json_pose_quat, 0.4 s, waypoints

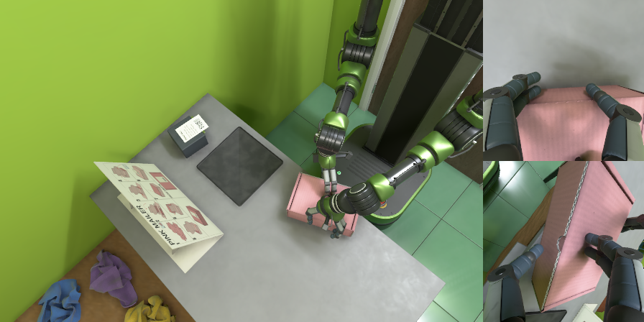R 482 -32 68, 35 40 -85, 56 63 53, 63, tips 0 -40 145, 12 40 147, -12 40 147. L 616 50 67, 30 4 -95, 25 -97 4, 69, tips 0 44 146, 12 -42 146, -12 -42 146. Base. Camera 948 182 1304, -24 -37 -90, -68 72 -12
{"right": {"position": [0.482, -0.032, 0.068], "rotation": [0.098, 0.341, 0.898, 0.259], "gripper": 0.063, "thumb": [0.000, -0.040, 0.145], "index": [0.012, 0.040, 0.147], "middle": [-0.012, 0.040, 0.147]}, "left": {"position": [0.616, 0.050, 0.067], "rotation": [0.001, -0.980, -0.129, -0.153], "gripper": 0.069, "thumb": [0.000, 0.044, 0.146], "index": [0.012, -0.042, 0.146], "middle": [-0.012, -0.042, 0.146]}, "base": [0.000, 0.000, 0.000]}

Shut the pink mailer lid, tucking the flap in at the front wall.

{"right": {"position": [0.477, -0.016, 0.074], "rotation": [0.097, 0.342, 0.899, 0.258], "gripper": 0.061, "thumb": [0.000, -0.041, 0.145], "index": [0.012, 0.039, 0.147], "middle": [-0.012, 0.037, 0.147]}, "left": {"gripper": 0.070, "thumb": [0.000, 0.045, 0.145], "middle": [-0.012, -0.043, 0.146]}}
